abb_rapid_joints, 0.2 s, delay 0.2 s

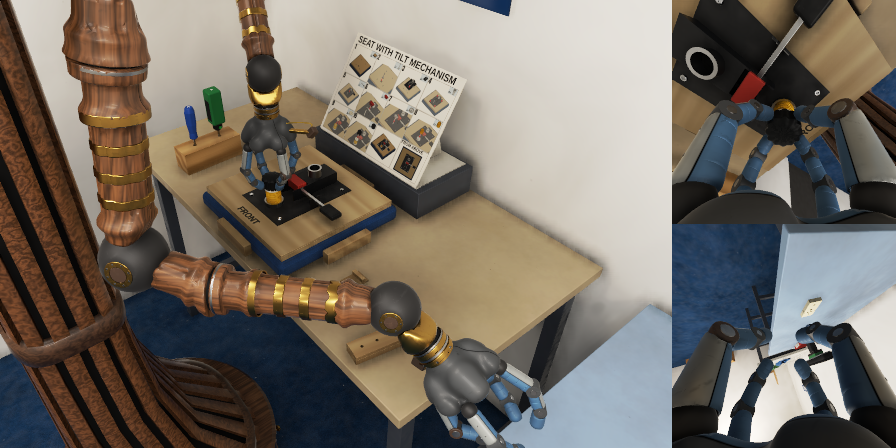R joints 2 -14 48 101 -3 -45 0, 366 -771 942, 35 -65 -67, 58 -41 70, 53, tips 0 -37 179, 36 0 179, 0 36 179, -37 0 179. L joints 13 88 -145 110 62 -41 -162, 453 63 942, -2 0 -100, -7 -100 0, 48, tips 0 33 178, 33 0 178, 0 -35 179, -34 0 179. Torso joints 625. Base. Camera -158 -1012 1772, 47 62 -62, 79 -61 -2
T_ROB_R: MoveAbsJ [1.6,-14.1,48.4,101.1,-2.8,-45.1,0.1], vmax, fine, tool0;
T_ROB_R: g_MoveTo 53.4;
T_ROB_R: Set_thumb [0.0,-36.6,178.8];
T_ROB_R: Set_index [36.3,0.2,178.8];
T_ROB_R: Set_middle [0.3,36.5,178.9];
T_ROB_R: Set_ring [-36.8,-0.3,179.1];
T_ROB_L: MoveAbsJ [12.6,87.8,-145.1,110.5,61.7,-40.6,-162.0], vmax, fine, tool0;
T_ROB_L: g_MoveTo 48.3;
T_ROB_L: Set_thumb [0.0,33.2,177.9];
T_ROB_L: Set_index [33.3,-0.4,178.3];
T_ROB_L: Set_middle [0.2,-34.6,178.9];
T_ROB_L: Set_ring [-34.3,-0.1,178.8];
Set_torso [624.6];
Set_base [0.0,0.0,0.0];

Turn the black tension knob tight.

T_ROB_R: MoveAbsJ [1.6,-14.1,48.4,101.1,-2.9,-45.1,0.1], vmax, fine, tool0;
T_ROB_R: g_MoveTo 53.7;
T_ROB_R: Set_thumb [0.0,-35.8,178.8];
T_ROB_R: Set_index [36.8,0.2,178.8];
T_ROB_R: Set_middle [0.3,36.3,178.8];
T_ROB_R: Set_ring [-36.9,-0.3,179.0];
T_ROB_L: MoveAbsJ [12.8,87.7,-145.0,110.5,61.7,-40.5,-161.9], vmax, fine, tool0;
T_ROB_L: g_MoveTo 54.9;
T_ROB_L: Set_thumb [0.0,37.3,178.0];
T_ROB_L: Set_index [36.2,-0.5,178.6];
T_ROB_L: Set_middle [0.3,-38.4,179.3];
T_ROB_L: Set_ring [-37.1,-0.2,179.2];
Set_base [0.2,0.1,0.0];
